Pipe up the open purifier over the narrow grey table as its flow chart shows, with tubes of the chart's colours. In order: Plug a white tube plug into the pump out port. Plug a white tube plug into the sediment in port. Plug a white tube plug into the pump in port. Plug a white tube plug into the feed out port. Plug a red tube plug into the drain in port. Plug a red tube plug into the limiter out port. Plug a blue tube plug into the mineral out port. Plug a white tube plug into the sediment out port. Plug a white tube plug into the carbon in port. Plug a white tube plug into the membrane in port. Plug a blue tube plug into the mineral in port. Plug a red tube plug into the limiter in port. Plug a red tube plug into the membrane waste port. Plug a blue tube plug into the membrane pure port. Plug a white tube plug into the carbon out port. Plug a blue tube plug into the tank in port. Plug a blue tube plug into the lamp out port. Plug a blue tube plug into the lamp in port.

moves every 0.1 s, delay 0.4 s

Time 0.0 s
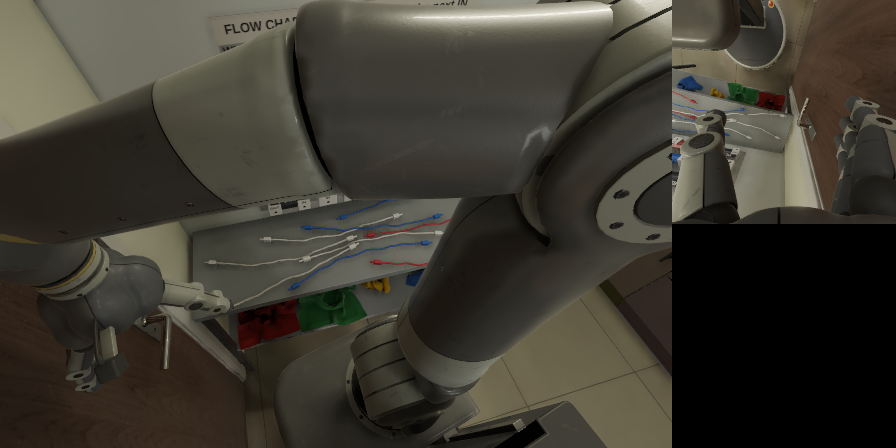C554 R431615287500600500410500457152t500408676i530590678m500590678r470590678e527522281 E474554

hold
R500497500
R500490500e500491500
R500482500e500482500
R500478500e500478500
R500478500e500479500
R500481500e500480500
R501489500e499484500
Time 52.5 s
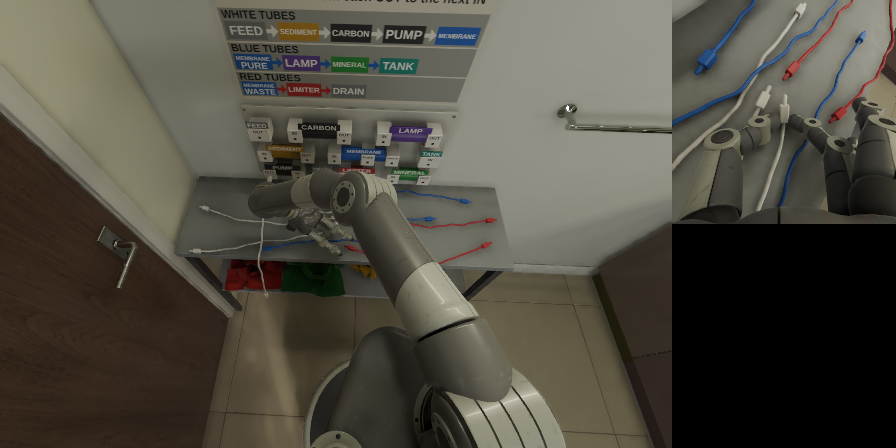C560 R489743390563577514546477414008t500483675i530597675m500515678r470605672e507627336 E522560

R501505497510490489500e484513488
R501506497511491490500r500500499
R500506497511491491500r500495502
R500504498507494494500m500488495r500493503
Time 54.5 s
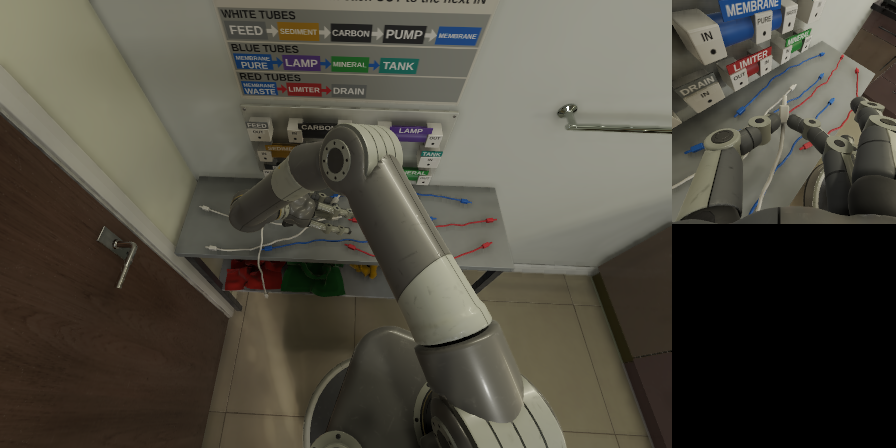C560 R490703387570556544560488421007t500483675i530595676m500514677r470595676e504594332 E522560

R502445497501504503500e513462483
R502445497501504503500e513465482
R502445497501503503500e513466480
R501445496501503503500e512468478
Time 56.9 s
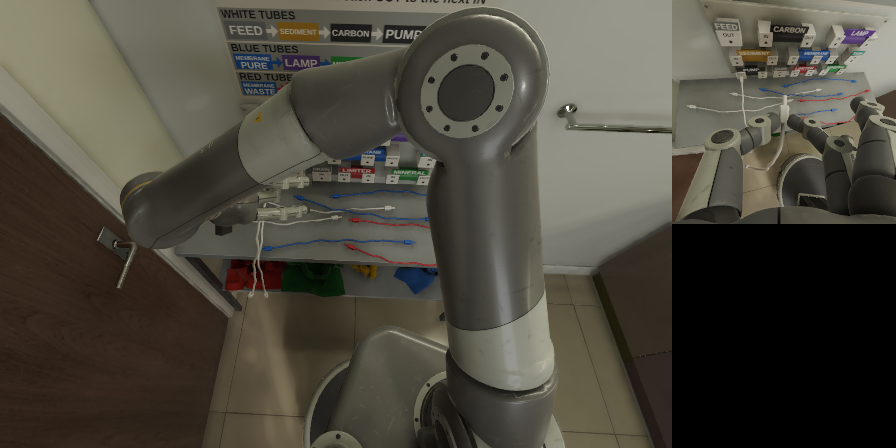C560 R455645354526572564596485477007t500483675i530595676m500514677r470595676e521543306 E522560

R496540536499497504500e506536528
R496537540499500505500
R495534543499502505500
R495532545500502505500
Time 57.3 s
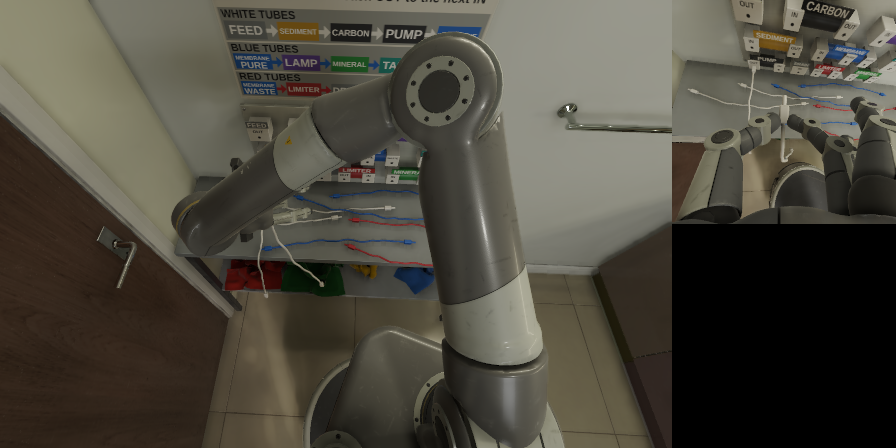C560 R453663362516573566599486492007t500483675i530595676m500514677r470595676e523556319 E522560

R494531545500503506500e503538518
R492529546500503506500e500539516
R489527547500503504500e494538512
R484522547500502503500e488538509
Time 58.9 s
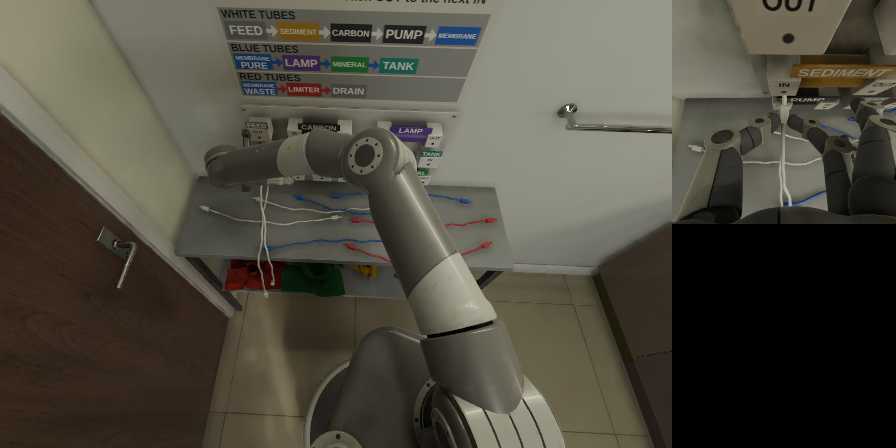C560 R436700417507577563599500489007t500483675i530595676m500514677r470595676e512603337 E522560

R501499500
hold
hold
hold
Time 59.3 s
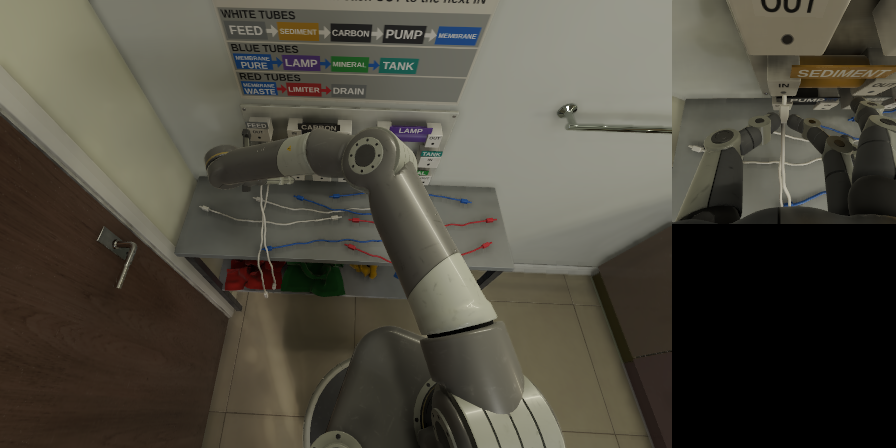C560 R436700417507577564599500489007t500483675i530595676m500514677r470595676e512603337 E522560

hold
hold
hold
hold
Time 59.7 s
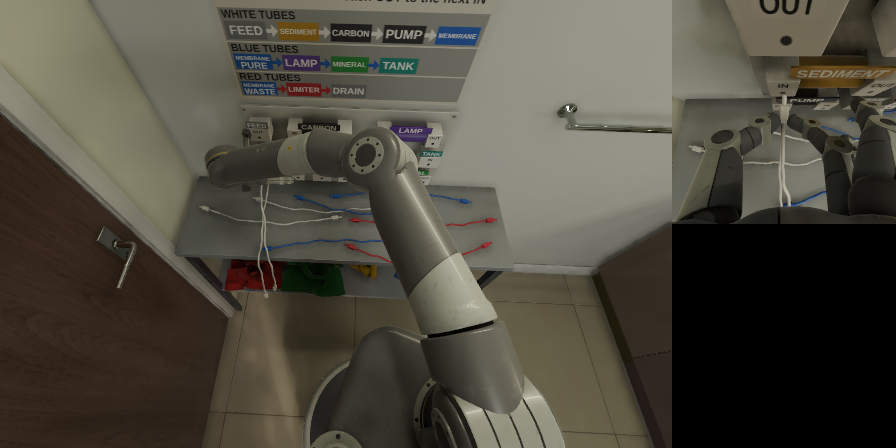C560 R436699417507577564599500488007t500483675i530595676m500514677r470595676e513603338 E522560

hold
R500502503497500500500
R499505505493500501500
R500504505
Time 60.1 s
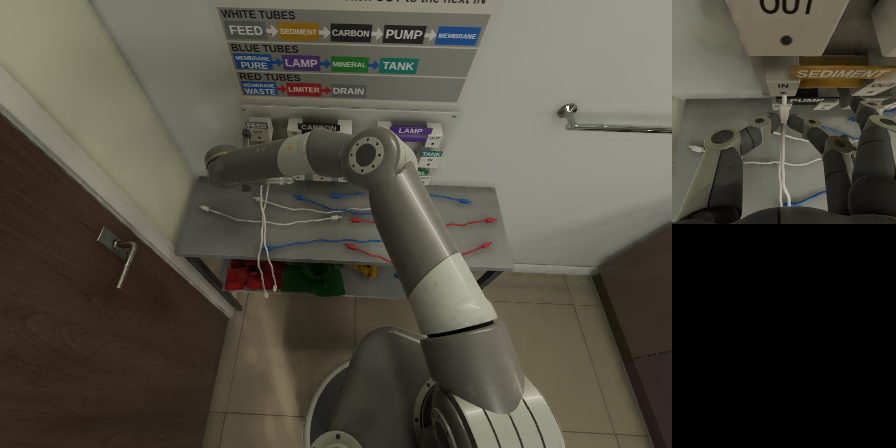C560 R436699417507577564599500488007t500483675i530595676m500514677r470595676e513603338 E522560

R501501504
R501499504
R500499505
R500499505
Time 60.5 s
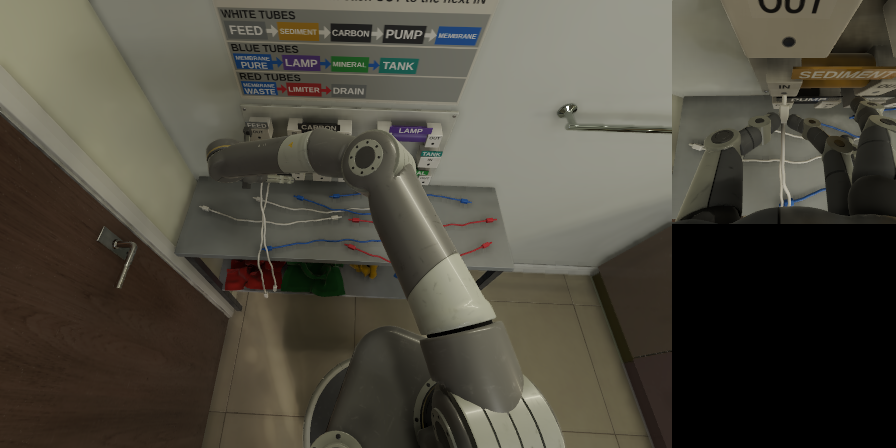C560 R436701418507581559599500488007t500483675i530595676m500514677r470595676e512605338 E522560

R501497503500500500500
R501496502
R501496502
hold
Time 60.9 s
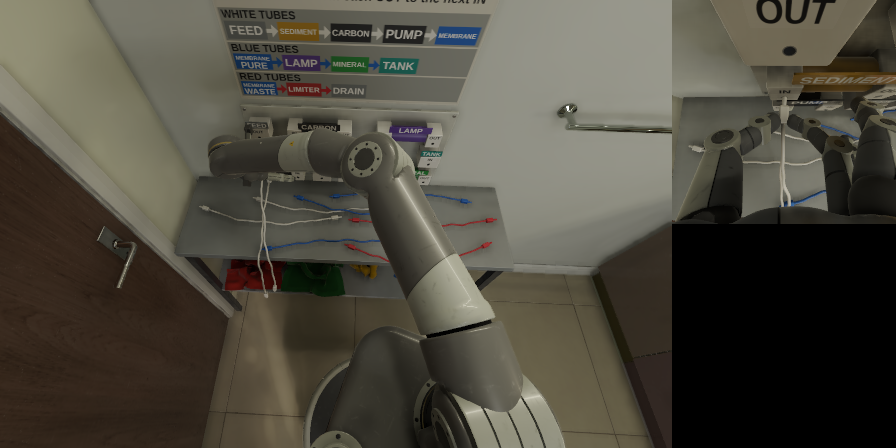C560 R436701420506581558599500488007t500483675i530595676m500514677r470595676e512606338 E522560

R502497503
hold
R501498502
R501498502
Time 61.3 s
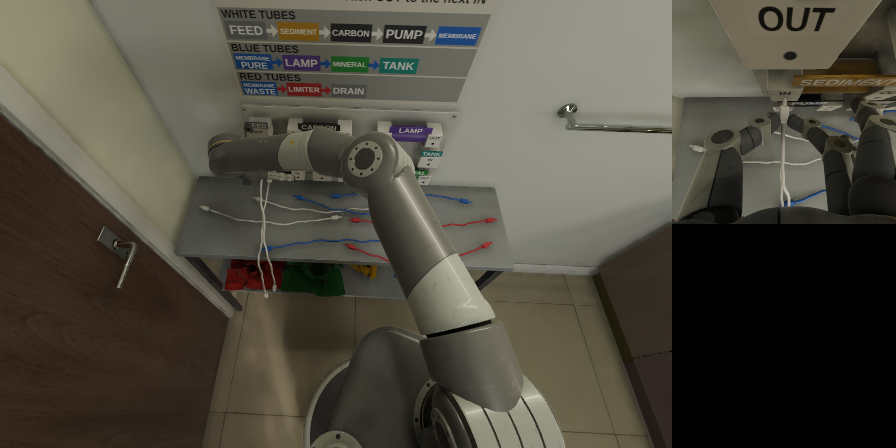C560 R436700420506581558599500489007t500483675i530595676m500514677r470595676e512606338 E522560

R502498502502500500500
R501497501508500499500
R501497499515499498500
R501498498518499498500e494496498
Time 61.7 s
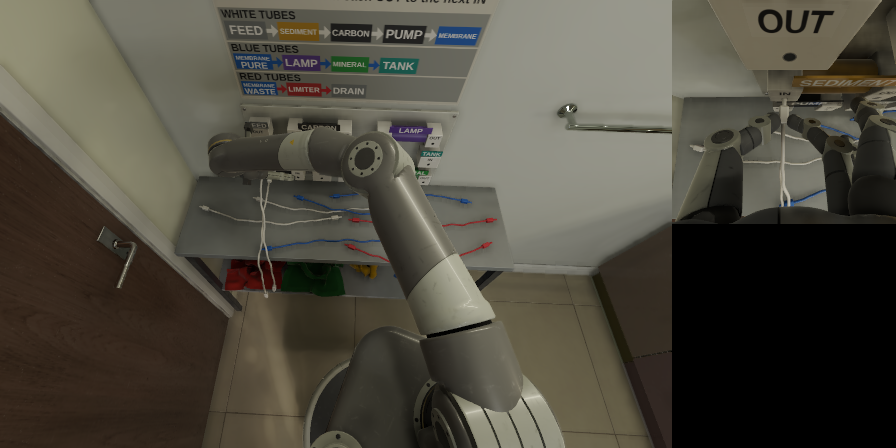C560 R436700420506581558599500489007t500483675i530595676m500514677r470595676e512606338 E522560

R501498499518499498500
R501498499518499498500
R501498499519499499500
R500500499519499499500
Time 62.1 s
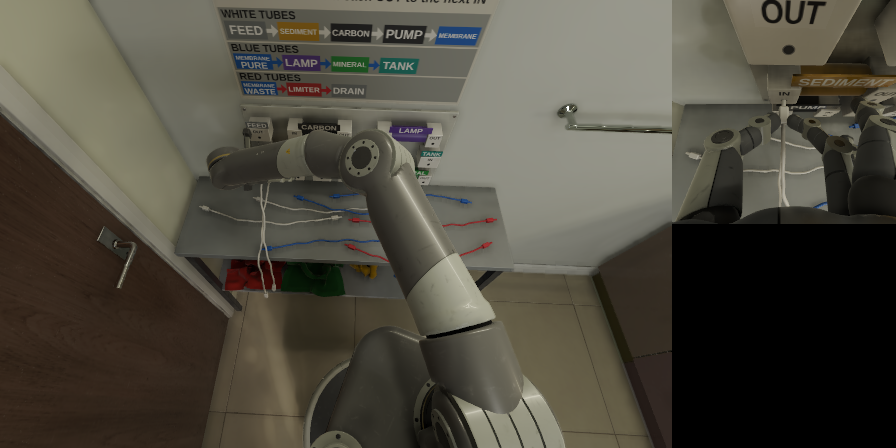C560 R437700420507572569599500490007t500483675i530595676m500514677r470595676e512604337 E522560

R500501500517499498500
R499499503510500499500
R500498506503500500500
R501498508500500500500
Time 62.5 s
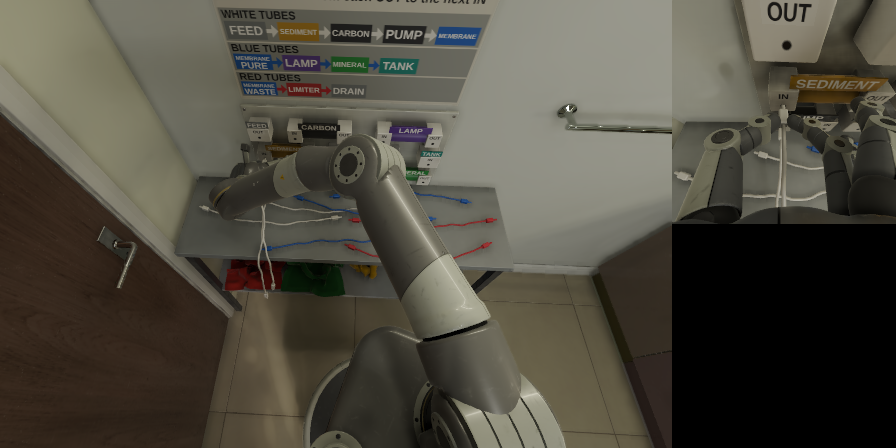C560 R437700420507551586600501491007t500483675i530595676m500514677r470595676e508605336 E522560

R501500509
R501500509
R501500509
R502500509
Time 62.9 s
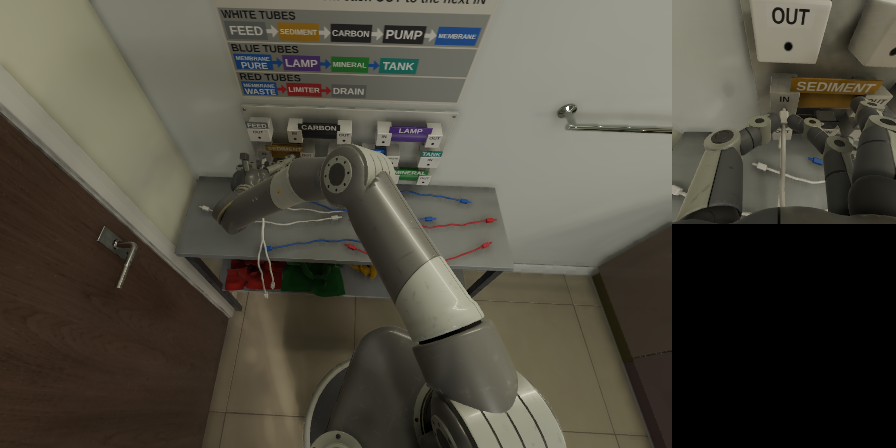C560 R436700421507541591600500492007t500483675i530595676m500514677r470595676e503608335 E522560

R503501510
R502501511
R502501511t500521490i500499500m500467483
R503501511
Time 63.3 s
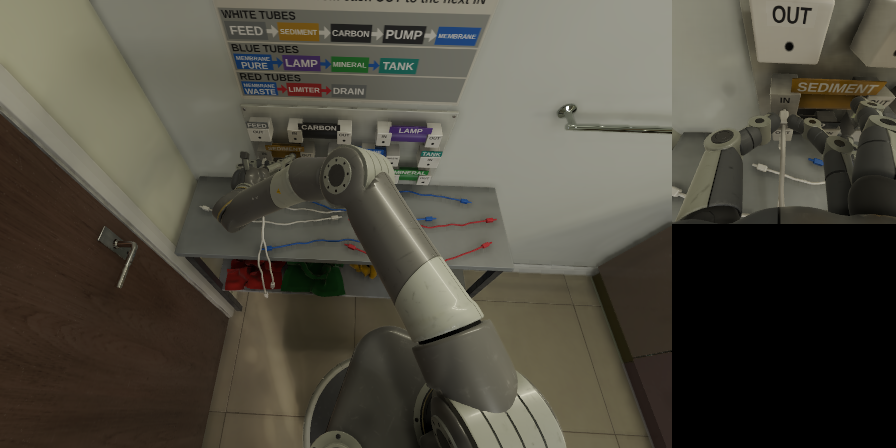C560 R436700422507541591600500492007t500483675i530595676m500514677r470595676e503609335 E522560

R503500511
R502500508
R502500504
R502500504
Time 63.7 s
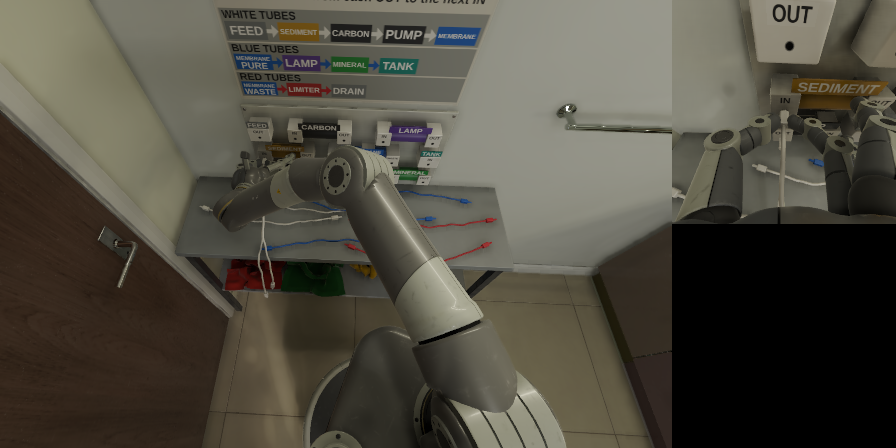C560 R436700423507541591600500492007t500484674i530594676m500514677r470595676e503609336 E522560

R502500504
R501500504
hold
hold
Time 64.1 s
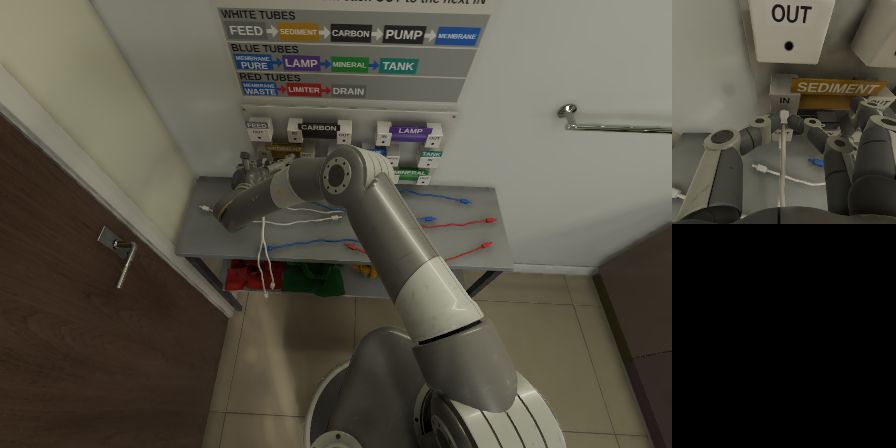C560 R436700422507541591600500492007t500484674i530594676m500514677r470595676e503609335 E522560

R501500503
R501500502
R501499504
R501499506
R501498507
R502497507
R502497508
R502496509
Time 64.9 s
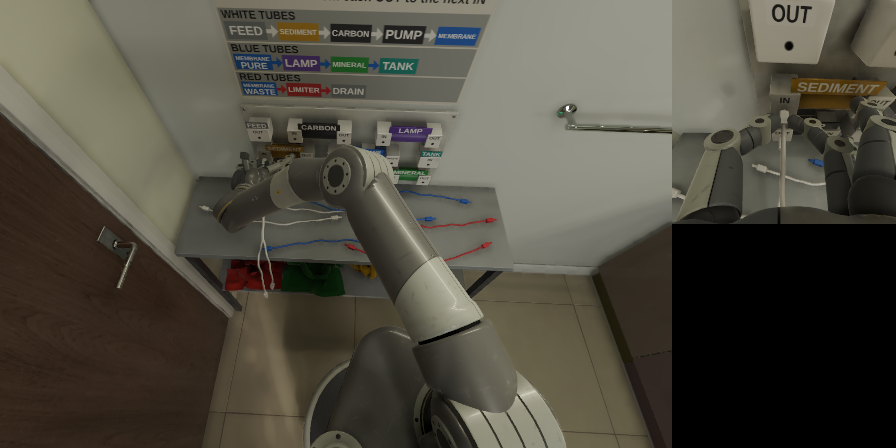C560 R436700422507541591600500492007t500484674i530594676m500514677r470595676e503609335 E522560

R502495510
R502495512
hold
R503496511
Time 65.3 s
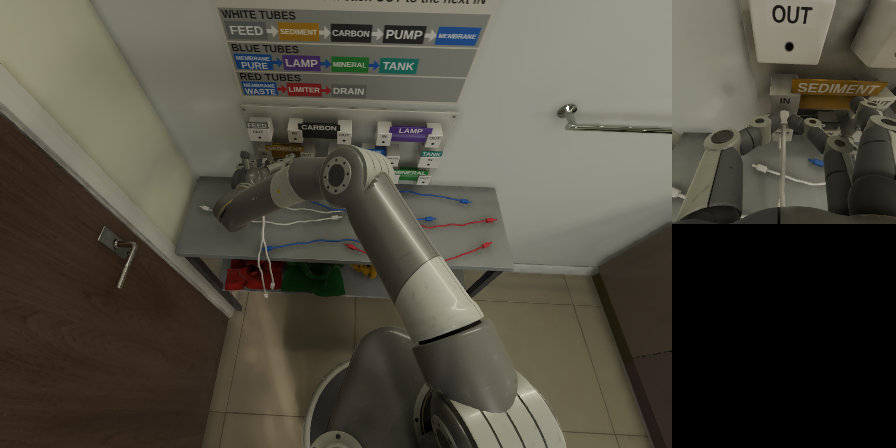C560 R436700422507541591600500492007t500484674i530594676m500514677r470595676e503609335 E522560

R502498508
R502499504
R502499503
R502499504
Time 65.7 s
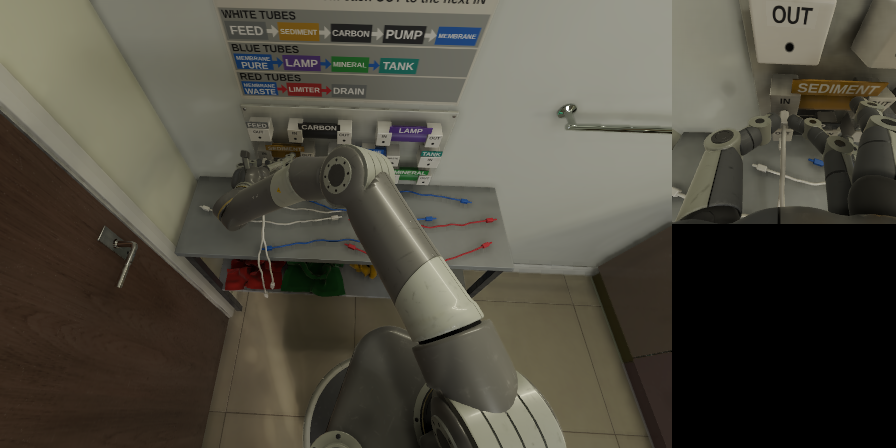C560 R436700422507542591600500492007t500484674i530594676m500514677r470595676e503609335 E522560

R501499504
hold
hold
R501499502
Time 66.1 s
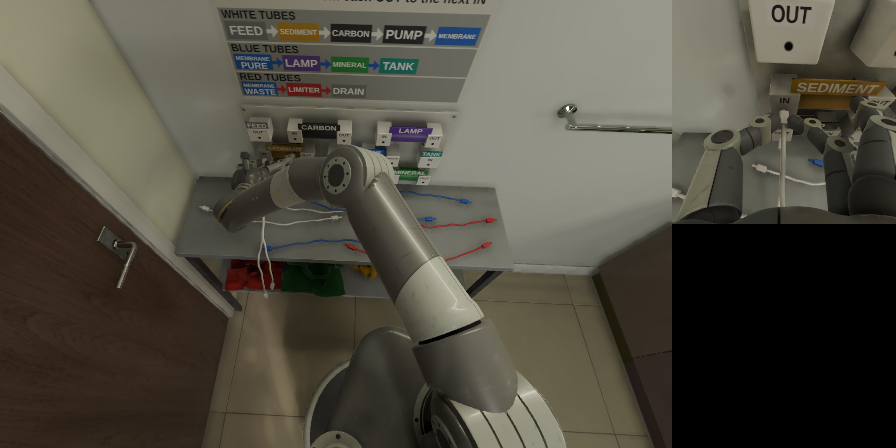C560 R437700422507541591600500492007t500484674i530594676m500514677r470595676e503609335 E522560

R501499501
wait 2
Rt500511496m500482493
Rt500500499m500499500
Rt500499500m500501500
Rt500498500m500502500
Rt500498500m500502500
Rt500498500i500502499m500502500r500502499
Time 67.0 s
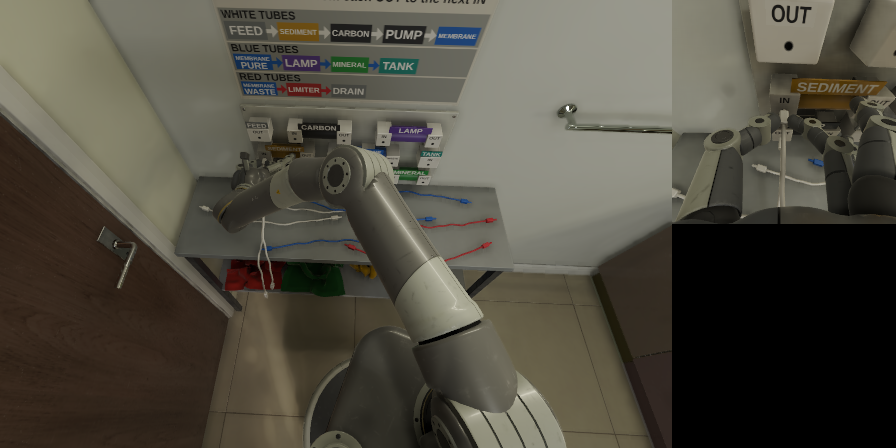C560 R436700421507541591600500492007t500483675i530594676m500514677r470595676e503609335 E522560

hold
Rt500499500i500512494m500502500r500512494
Rt500498500i500520489m500502500r500520489
Rr500520488
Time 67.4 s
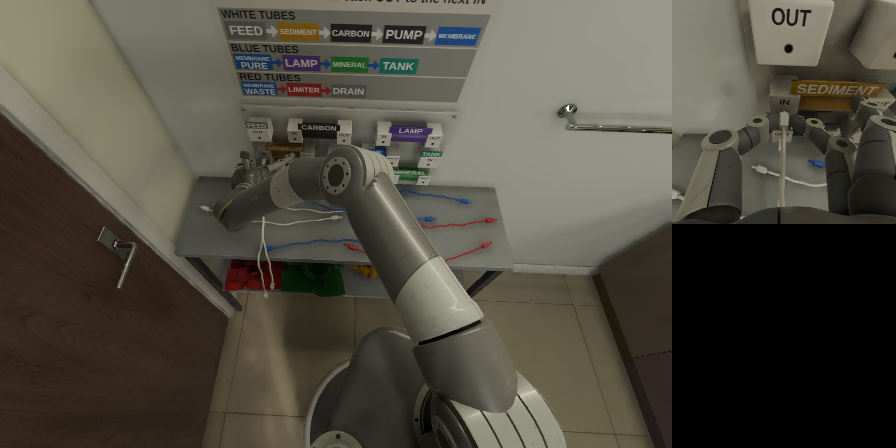C560 R436700422508540591600500492013t500481675i530594676m500517678r470595676e503609335 E522560

Rt500498501i500514490r500515489
Ri500512491r500509493
Rr500507494
Ri500506495m500501500
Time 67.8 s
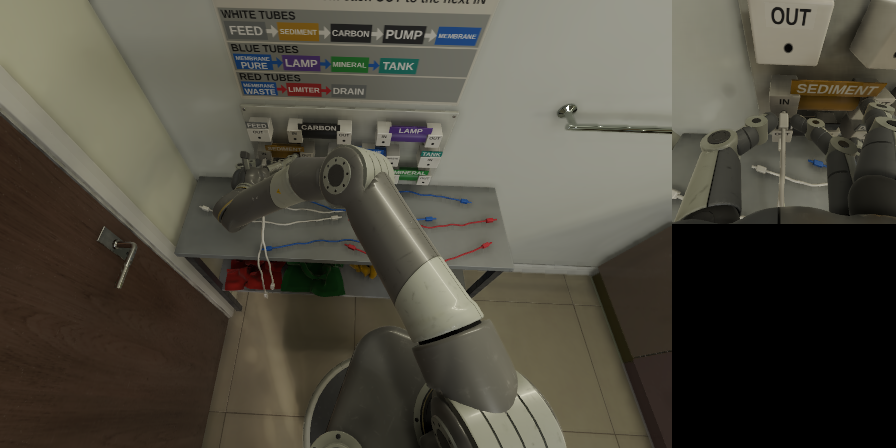C560 R437700422508541591600500492017t500479675i530609669m500519678r470610668e503609335 E522560

R500500499i500502498
R500502498r500501499
R501504496i500501499r500501499
hold
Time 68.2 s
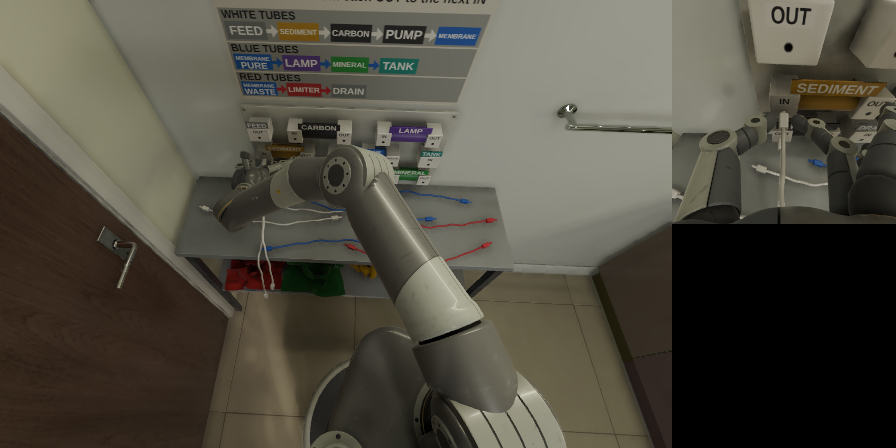C560 R437700422508541591600500492019t500477676i530622659m500520678r470622659e503609335 E522560

hold
hold
R500500500t500505500m500496500
hold
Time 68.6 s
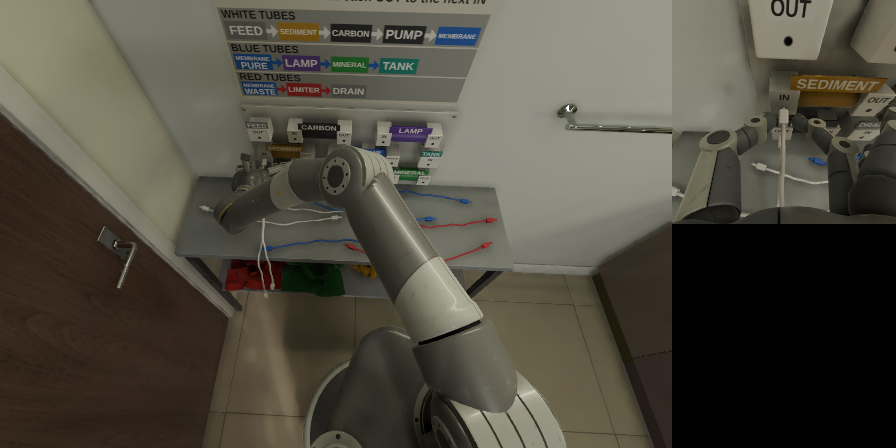C560 R437701421507541591600500492020t500477676i530624657m500521678r470624657e503609335 E522560

Rt500505500m500496500
Rt500505500m500496500
Rt500500499m500496500
Rt500501500m500499500
Rt500509496i500497503m500487494r500497503
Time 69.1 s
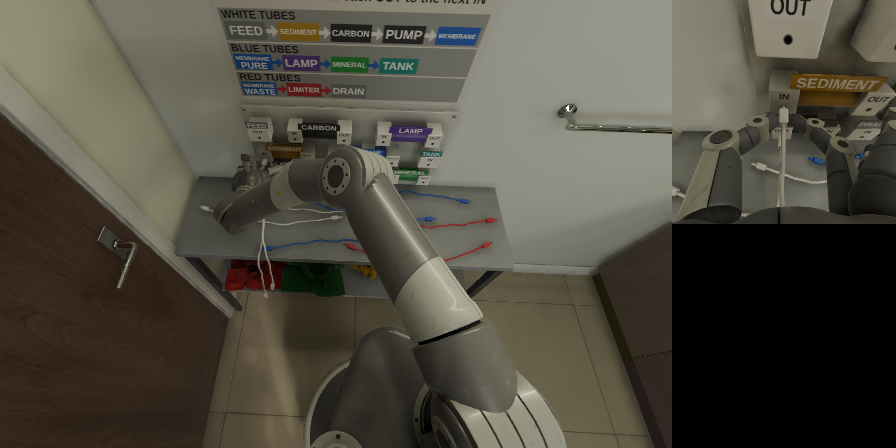C560 R437701421508541591600500492015t500480676i530624657m500518678r470625657e503609335 E522560

Rt500519492i500494505m500475487r500493506
Rt500524488i500493506m500467482r500493506
Rt500523489i500492506r500492506
Ri500492506r500492506
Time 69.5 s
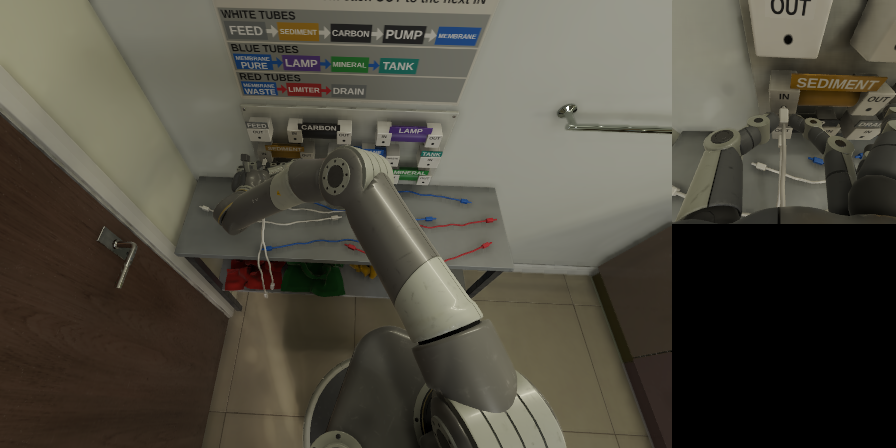C560 R437701421508541591600500492011t500481676i530624657m500516678r470625657e503609335 E522560

Ri500492506r500492506
Ri500492505r500492505
Ri500492505r500492505
R500499500i500492505r500492505
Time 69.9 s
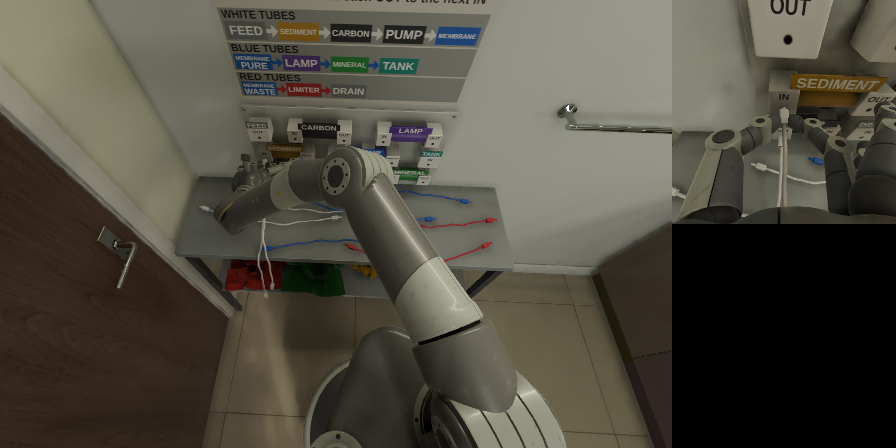C560 R437701421508541591600500492007t500484675i530616664m500515677r470616664e503609335 E522560

R500499502i500492505r500492505
R500498505i500492504
R501498507
R501498508t500521490i500495502
